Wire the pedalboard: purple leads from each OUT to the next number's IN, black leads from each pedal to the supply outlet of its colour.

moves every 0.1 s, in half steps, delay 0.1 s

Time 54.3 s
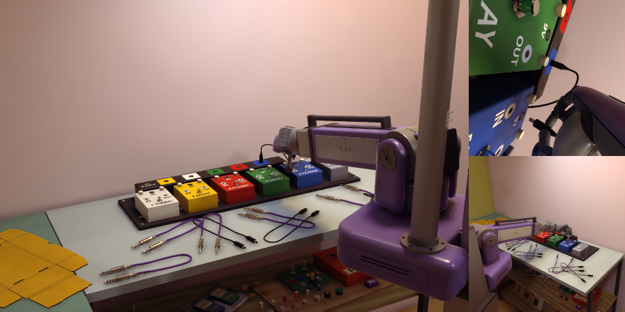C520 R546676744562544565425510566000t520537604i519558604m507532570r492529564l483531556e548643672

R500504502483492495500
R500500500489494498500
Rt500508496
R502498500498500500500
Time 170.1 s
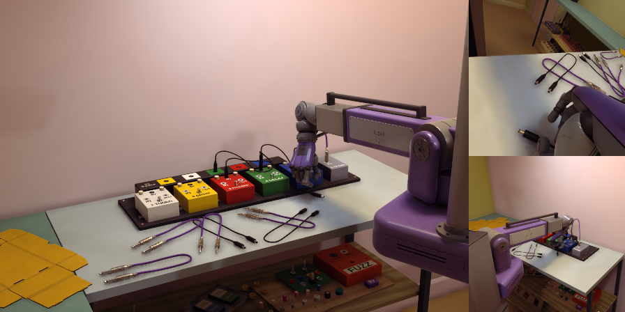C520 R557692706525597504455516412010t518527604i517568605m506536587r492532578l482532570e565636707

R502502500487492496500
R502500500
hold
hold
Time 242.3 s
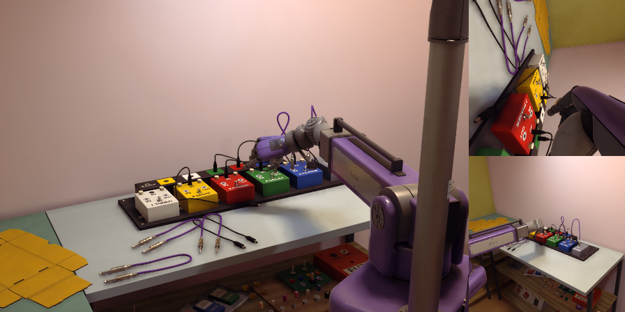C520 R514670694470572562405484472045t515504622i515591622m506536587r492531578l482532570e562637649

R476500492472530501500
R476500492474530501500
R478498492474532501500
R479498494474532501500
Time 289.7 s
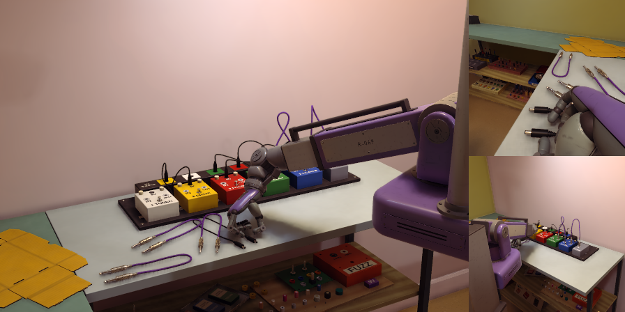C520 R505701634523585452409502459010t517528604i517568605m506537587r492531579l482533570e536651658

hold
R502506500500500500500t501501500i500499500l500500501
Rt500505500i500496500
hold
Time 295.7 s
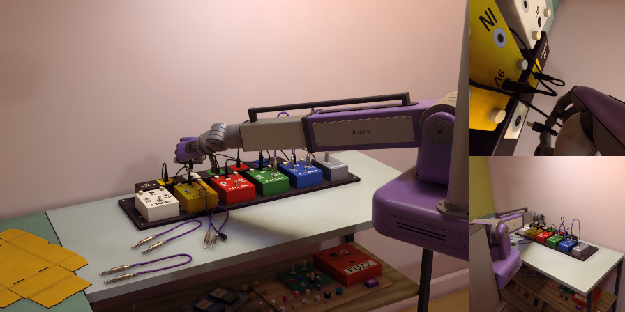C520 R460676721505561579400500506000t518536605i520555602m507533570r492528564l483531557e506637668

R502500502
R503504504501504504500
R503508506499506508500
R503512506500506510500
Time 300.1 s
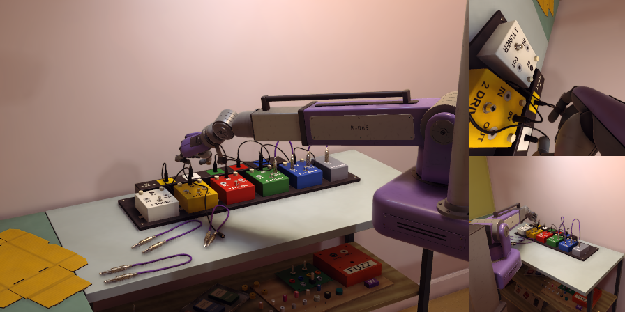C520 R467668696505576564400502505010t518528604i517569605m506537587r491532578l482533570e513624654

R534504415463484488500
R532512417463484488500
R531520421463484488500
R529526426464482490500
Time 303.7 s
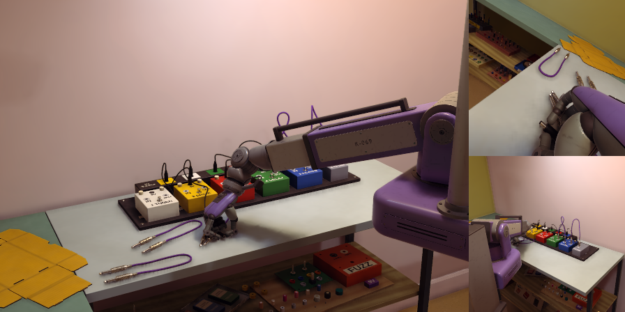C520 R487703639511598483413501452000t518533603i519563603m507533580r492530573l483531564e524646652

Rt500503500i500498500m500499496r500499496l501500497
Rt500503500i500498500m500499496r500499496l500500498
Rt500503500i500498500r500499496l500500498
Ri500498500m500500497
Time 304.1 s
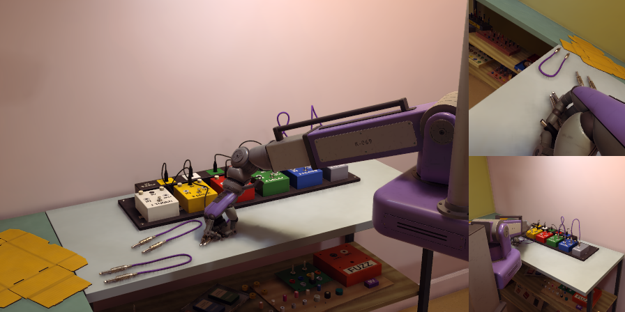C520 R487703639511598483413501452000t518535603i519560603m507532576r492529569l483530560e524646652

Rt500503499i501497499r500500497
Rt500503499
hold
hold
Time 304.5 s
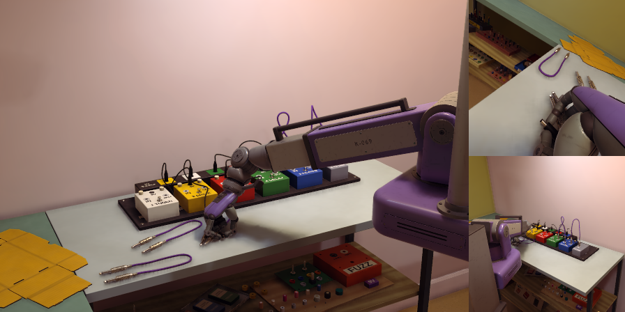C520 R487703639511598483413502452000t518536603i519560603m507533574r492528567l483531559e524646652

R502486502t500505498i500495498r500501498l501500501
R506472501500498498500t500510495i501490495m500500501r500501499l501500502
R528472499500490500500t501514492i502487492m500500499r500501498l501500501
R550484497500484500500t501510495i502492495m500500498r499500497l500500499
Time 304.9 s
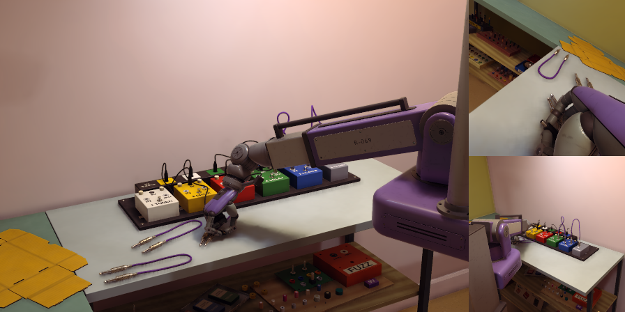C520 R489700639512598483414502449000t517537603i519558603m507532574r492529567l483531559e525643652

R560494493500482500500t501508497i501494497m500500497
R553502491500482500500t502507497
R533512494m500500498r500500497
R514518498t502506497i501495497m500500499r500500498
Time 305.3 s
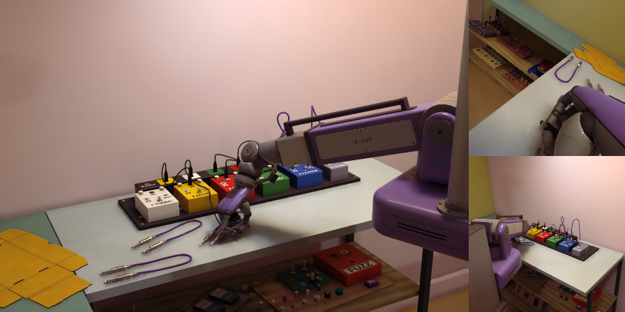C520 R498700638513598485420502441000t517537603i519559604m507532571r492529565l483531557e531642652

R502514500t500502499i501498499m500500501r500500499
Rt499500500i501500500m500500501r500500501
Rt499499500i500501500
Rt500499500
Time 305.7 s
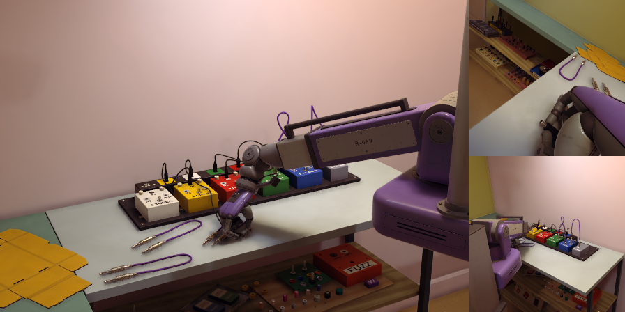C520 R498702637514598485420502440000t517537604i520560604m507532571r492529565l483531557e531645652

Rt500498500
Rt500496500i500502500
R502498502t499492500i499507501m500501505r500500503l500500502
Rt500492500i498507501m500502509r499501506l500500505
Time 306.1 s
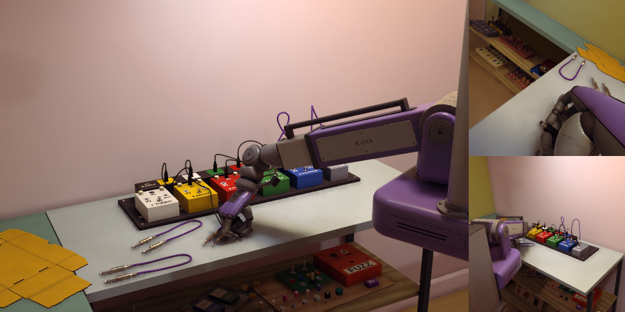C520 R498702637514598485420502440000t517534604i519562604m507532571r492529566l483530557e531645652

Rt501495500m500502509l500500507
Rt501499500m499503508l500501509
Rm500501503r500501503l500501505
Rm500501503r500501503l500501504
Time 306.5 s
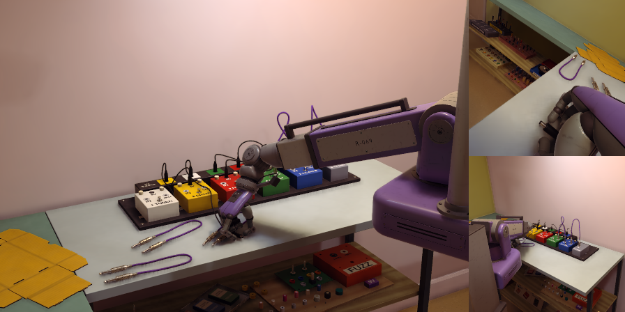C520 R499702638514598485420502440009t517527604i517568605m506535582r491530573l482531565e531645652

R502498500m500501503r500501503
Rr500501503l500501502
Rm500501503r500501503l500501502
R502494500l500501502
R500478502498500498500m500500502r500500501l500501503
R500464502495502497500
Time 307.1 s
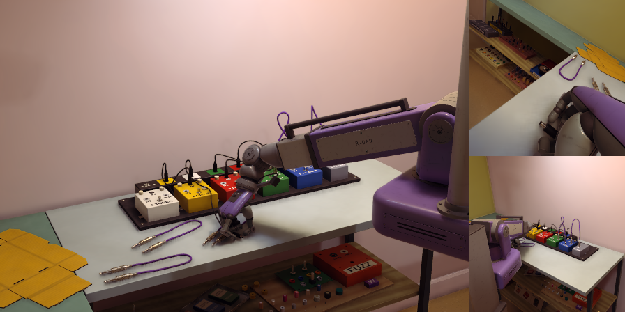C520 R499701637514598485420502440009t517528604i517568605m507536586r491532578l482532569e531643652

R499466506486506492500
R497478509479510487500
R494488513473514483500
R494488513472516481500
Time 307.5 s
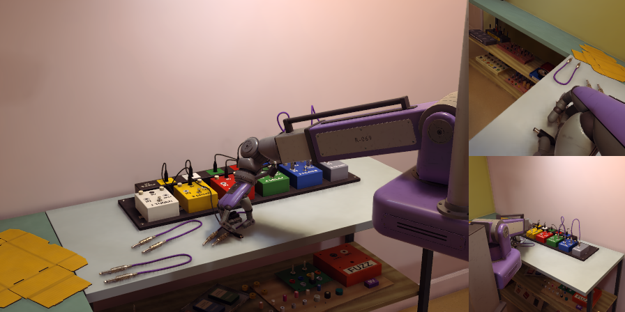C520 R498696638519595474417501444009t517528604i517568605m507536587r491531579l482532570e529642657

R496490511477514484500
R499492508482510489500
R501496504489506494500
hold
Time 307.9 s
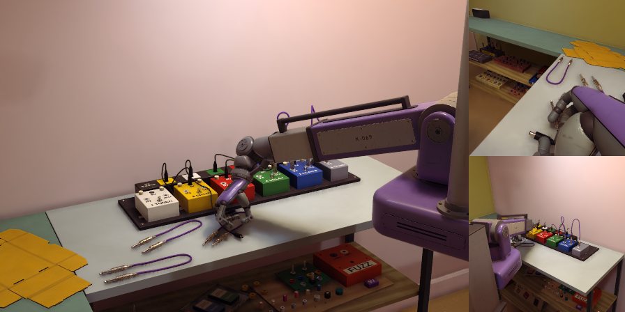C520 R497694640525588459413502451009t517528604i517568605m507536587r491531579l482532570e527643662

hold
R498508502505494503500
R496518503509490506500
R498528502510488508500
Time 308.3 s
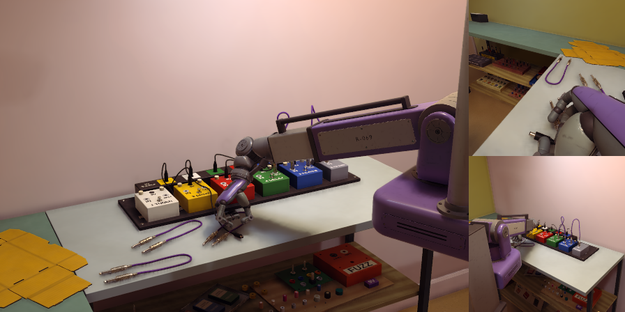C520 R497695640526588459414502450009t517528604i517568605m507536587r491531579l482532570e525645663

R500532500507492507500
R502532498505496503500
R504528497
R504518497
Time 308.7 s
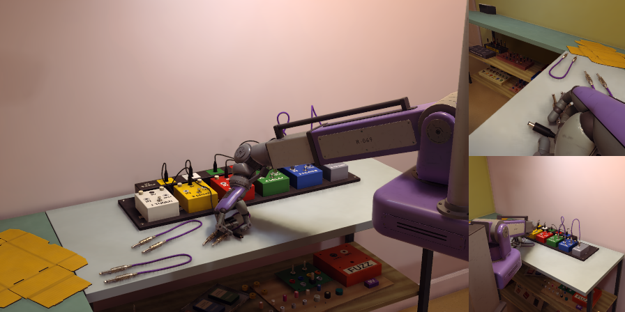C520 R497702640525590464416502446009t517528604i517568605m507536587r491531579l482532570e525649662

hold
Rt500503500i500497500
Rt500505500i500496500
hold
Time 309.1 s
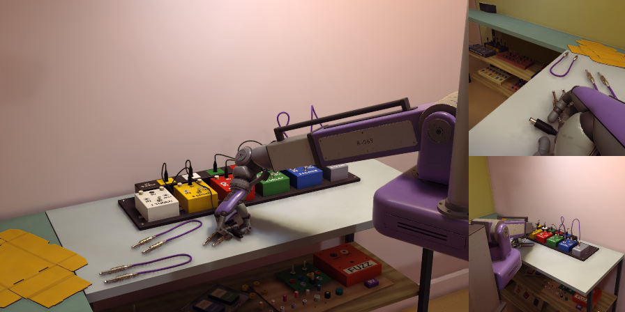C520 R497702640524590464416501446008t517528604i518567605m507536586r491531579l482532570e525650662

Ri500496500
Rt500502500i500496500
Ri500495499
Rt501502500i501495499
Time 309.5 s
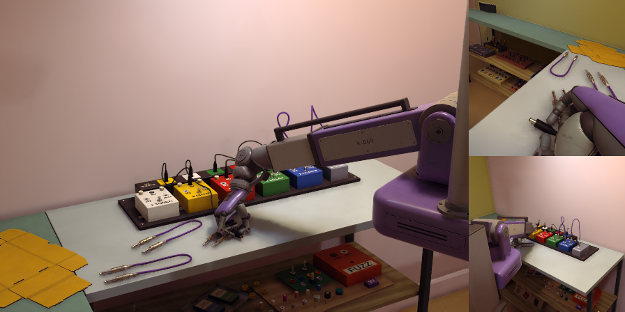C520 R497703640523591465416500446000t517533604i518561604m507536586r491531579l482532570e525650662

Rt500503500i500495499
Rt500503500i500501500
Rt500501499i500498499r500500499l501500500
Rt500504498i501496498m500499496r500499496l501499497
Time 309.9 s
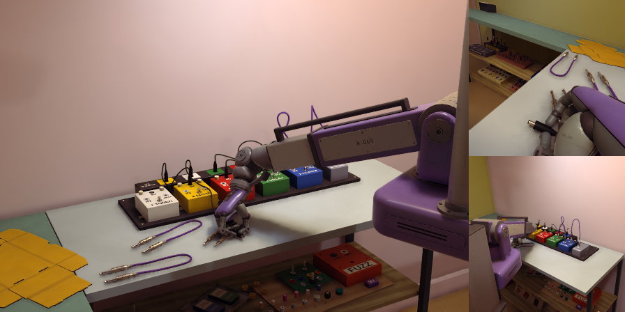C520 R497703640524590465416501446000t518535604i519558604m507536586r491531579l482532570e525650662

Rm500498496
Rm500498496r500499496l501499496
Ri500496498m500498496r500499496l502499496
Rm500498496r500499496
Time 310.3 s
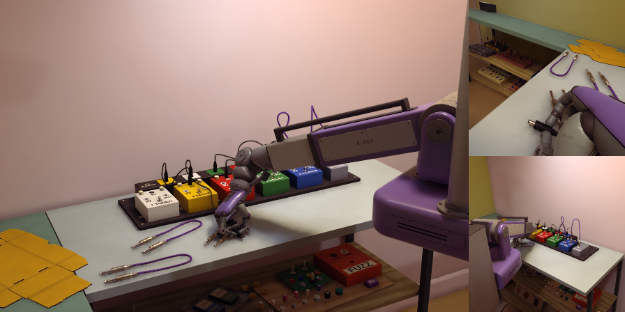C520 R497703640524590465416501446000t518536604i519557603m507535583r492531575l482531567e525650662

Rt500503498m500499496r500499496l501500496
Rm500499496r500499496l501500497
Rt500504498i501495498m500499496r500499496l500500497
R502500500t501509495i502491495m500499496r500499496
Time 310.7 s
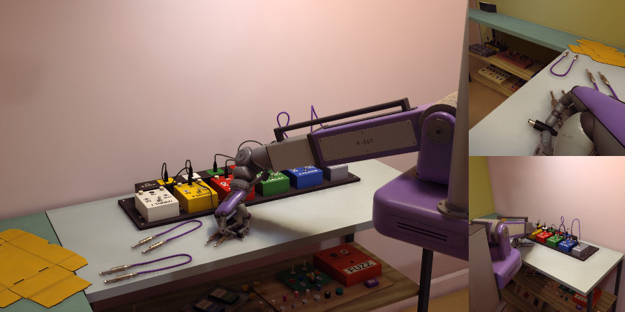C520 R497703640524590465416501446000t518536604i519557603m507533578r492529571l484531562e525650662

R502492502t501515491i503486491r500500496
R502486502t502517489i504483489m500500497r500500496l501500498
R500480500t502518488i503484488m500500497r500500496
R500474502m500500497r500500496l501500498
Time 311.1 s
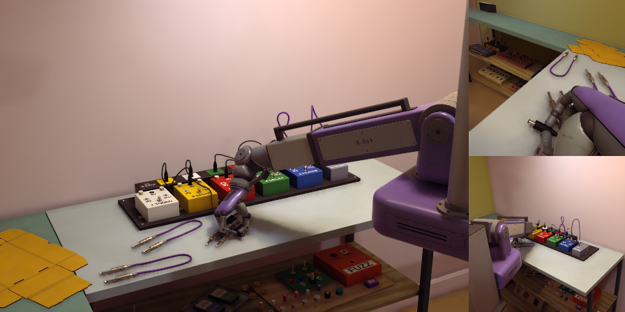C520 R497702640524590465416501446000t518536604i520556603m507532575r492529568l483531560e525649662

R503464504m500500497
R521464515506502501500m500500497r500500497
R544470529513504502500
R564478541518506501500
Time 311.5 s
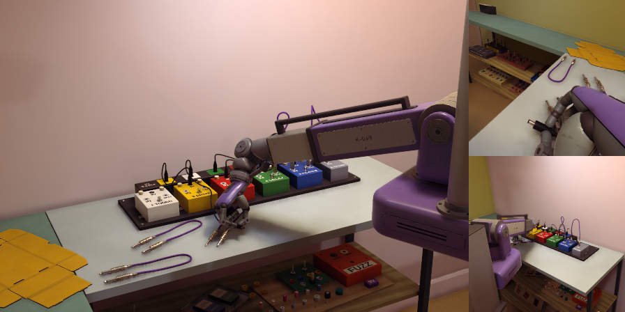C520 R498696641524591466416502446000t517537605i520555603m507533571r492529565l483531557e526643662

R572482550520508500500
R577484553523510502500
R575484556523510502500
R572484560525508502500
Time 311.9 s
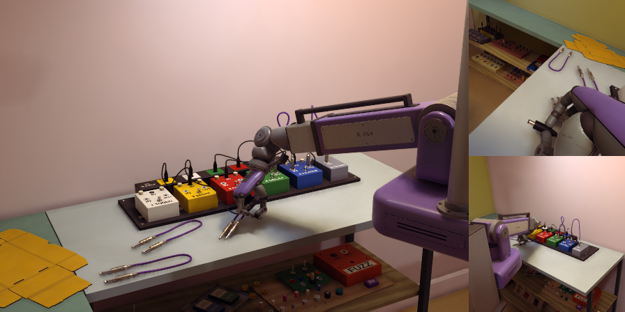C520 R513692652521595479412509453000t517537605i520556603m507533570r492528565l483531557e545635663

R566482565525508502500
R560480573525508502500
R548480577524510500500
R535476581526510499500
